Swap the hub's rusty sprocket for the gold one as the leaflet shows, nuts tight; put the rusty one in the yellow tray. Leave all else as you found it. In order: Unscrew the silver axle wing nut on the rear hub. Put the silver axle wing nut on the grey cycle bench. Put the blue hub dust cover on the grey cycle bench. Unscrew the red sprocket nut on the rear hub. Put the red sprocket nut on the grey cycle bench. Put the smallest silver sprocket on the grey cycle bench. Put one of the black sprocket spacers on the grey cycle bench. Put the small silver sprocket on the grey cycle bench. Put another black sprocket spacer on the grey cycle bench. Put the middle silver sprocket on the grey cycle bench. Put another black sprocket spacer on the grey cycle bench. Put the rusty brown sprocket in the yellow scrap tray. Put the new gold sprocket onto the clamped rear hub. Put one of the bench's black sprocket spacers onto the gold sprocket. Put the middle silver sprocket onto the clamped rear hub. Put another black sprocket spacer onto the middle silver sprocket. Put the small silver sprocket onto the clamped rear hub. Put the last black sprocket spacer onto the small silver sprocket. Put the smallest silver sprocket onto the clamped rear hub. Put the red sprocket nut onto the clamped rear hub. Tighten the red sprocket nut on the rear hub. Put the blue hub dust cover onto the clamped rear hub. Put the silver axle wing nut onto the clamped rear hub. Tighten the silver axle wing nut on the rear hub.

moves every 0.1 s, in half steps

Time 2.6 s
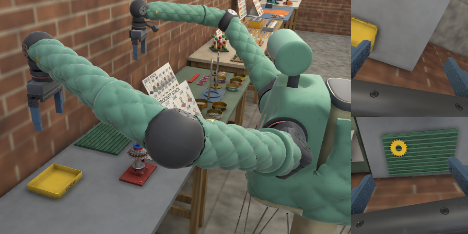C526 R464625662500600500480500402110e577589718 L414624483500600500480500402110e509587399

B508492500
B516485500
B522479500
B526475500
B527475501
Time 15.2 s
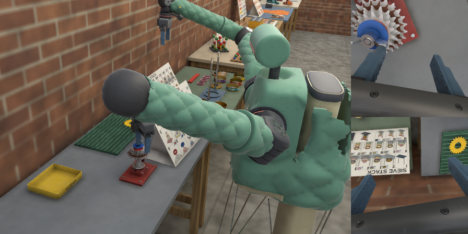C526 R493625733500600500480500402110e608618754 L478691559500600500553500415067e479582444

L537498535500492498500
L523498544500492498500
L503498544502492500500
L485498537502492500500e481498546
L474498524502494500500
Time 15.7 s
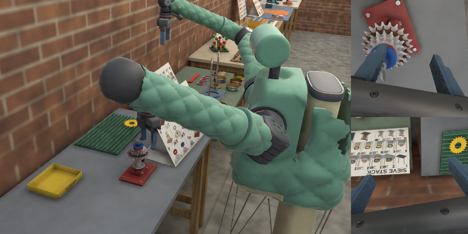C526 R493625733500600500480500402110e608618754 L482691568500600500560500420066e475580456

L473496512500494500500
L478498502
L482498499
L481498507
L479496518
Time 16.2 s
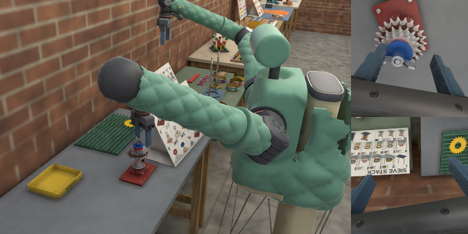C526 R493625733500600500480500402110e608618754 L475691572501600500562499422066e474580458

L479498510
L481498493
L491498487
L497496490
L502496496500498500500
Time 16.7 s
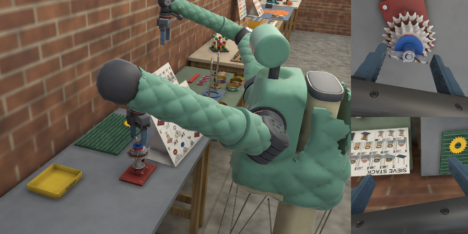C526 R493625733500600500480500402110e608618754 L471691572500600500562499422066e473582457

hold
hold
hold
hold
L502498496502500500479
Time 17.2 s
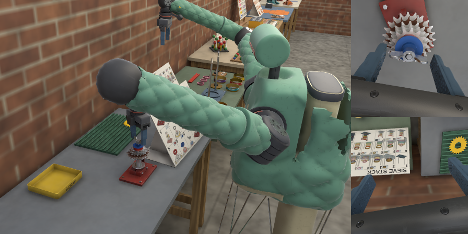C526 R493625733500600500480500402110e608618754 L471691572501600499563499422066e473582458

hold
L502498498
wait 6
L504498498
hold
hold
L504488498
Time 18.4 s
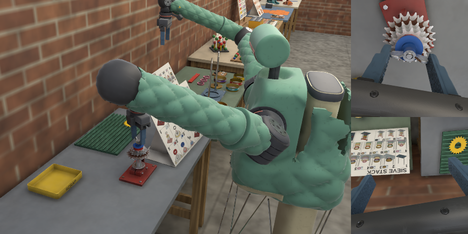C526 R493625733500600500480500402110e608618754 L471690572501600500563500422054e473582457

L504478498500502500500e503492508
L502464498500506500500
L498458494500510500500
L485468485500514500500
L468486478500520500500
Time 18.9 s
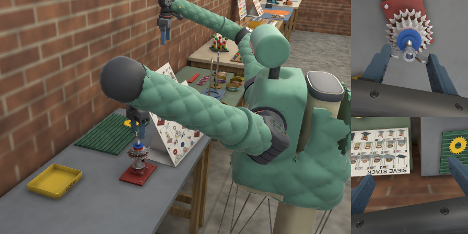C526 R493625733500600500480500402110e608618754 L470683571500600500557500418054e476580454

L454512469500528500500
L447534466500534500500
L447548464500536502500e483544483
L449554466500538502500
L451556468500538502500
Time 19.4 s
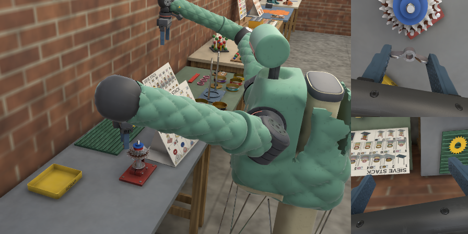C526 R493625733500600500480500402110e608618754 L457692563500600500530500405054e474590447

L453560467500538500500
L456560469500538500500e481550493
L456564469500538502500e482548497
L458566471500538502500e482546497
L462566471500538500500e480550501
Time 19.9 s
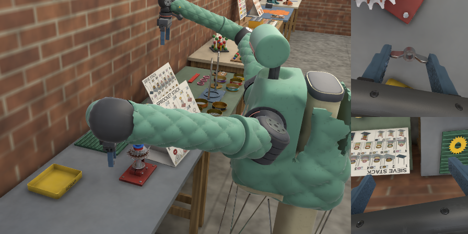C526 R493625733500600500480500402110e608618754 L444710556500600500496500400054e470602443

L464566475500538500500e480550503
L468570476500536502500e480568498
L477564482500532502500e481578493
L485556487500526502500e484566497
L493536492500516500500
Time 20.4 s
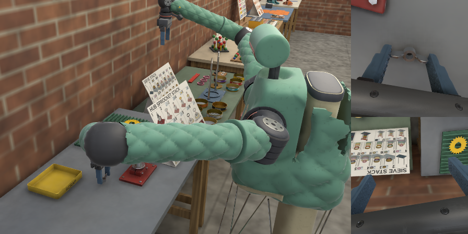C526 R493625733500600500480500402110e608618754 L437727551500600499466500406054e467618440

L500520498500506500511
L502506500
hold
hold
hold
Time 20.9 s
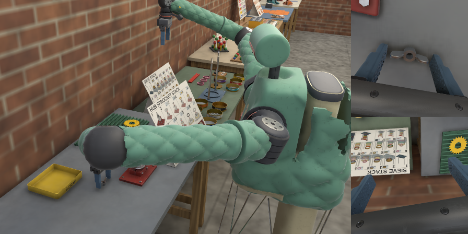C526 R493625733500600500480500402110e608618754 L436730551500600499464499407065e466619441

hold
hold
hold
L502486498
L502472500
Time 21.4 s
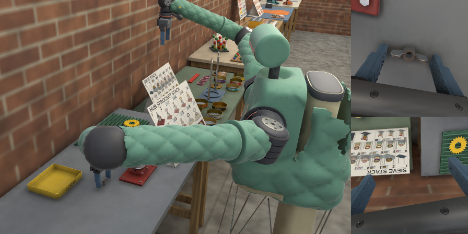C526 R493625733500600500480500402110e608618754 L436728551500600499464499407065e466619440

L505450508
L509430519502500500493e501470514
L521416539e496458530
L534414554500500500500
L547414559
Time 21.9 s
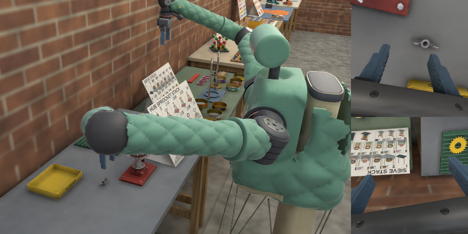C526 R493625733500600500480500402110e608618754 L441710560500600500464500407058e467610444

L556418556
L568420551e497452540
L575424542
L585432532
L588446520
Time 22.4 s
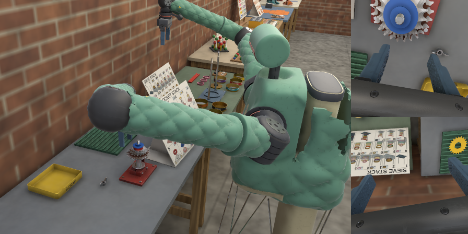C526 R493625733500600500480500402110e608618754 L460691572500600500464500407058e468598451

L579470508e501478518
L562496499
L536522497
L516538497
L504534496
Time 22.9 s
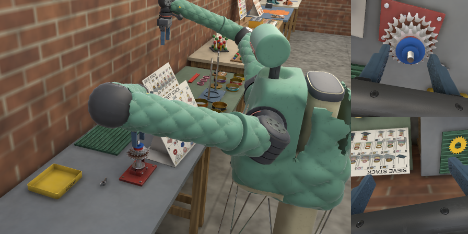C526 R493625733500600500480500402110e608618754 L471694572500600500464500407058e468596453

L502524496
hold
L504500498
hold
L502498498500500500478
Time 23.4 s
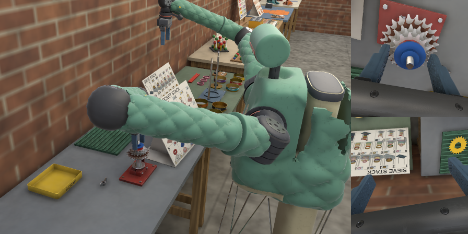C526 R493625733500600500480500402110e608618754 L471696572500600500464500407058e467598453

hold
hold
hold
hold
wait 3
L502488498
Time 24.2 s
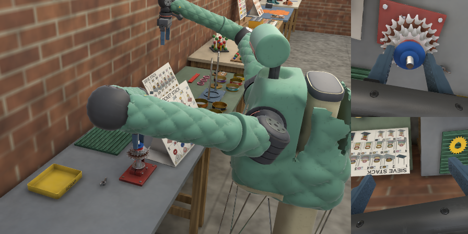C526 R493625733500600500480500402110e608618754 L471696572500600500464500407045e467598454

L502478498e502490506
L502468498
L502462498
L502458494
L497456490
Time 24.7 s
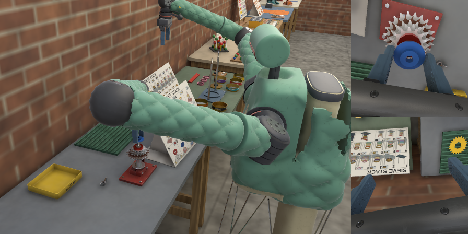C526 R493625733500600500480500402110e608618754 L471688572500600500464500407045e469594452

L490464477
L485480461e514502469
L475508440e515518453
L468532426e516532441
L466554420e514546443
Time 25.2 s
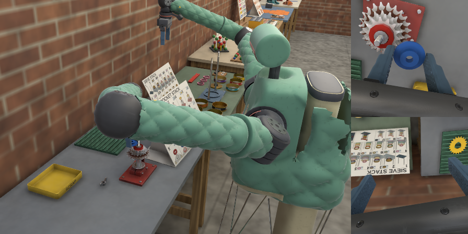C526 R493625733500600500480500402110e608618754 L465689559501600500464500407045e474596439

L466566424e510550447
L469572430e507552455
L471576434e505552464
L475584438e504554468
L478588444e500554476
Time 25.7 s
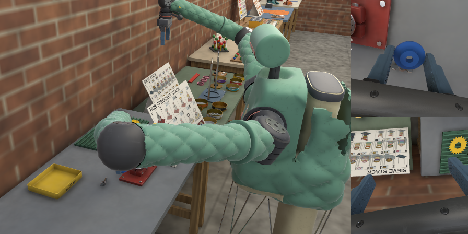C526 R493625733500600500480500402110e608618754 L457710542501600500464500407045e478609426

L480590453e495550486
L485590463
L490578475e488562497
L497562486e488568497
L500540494e490548499
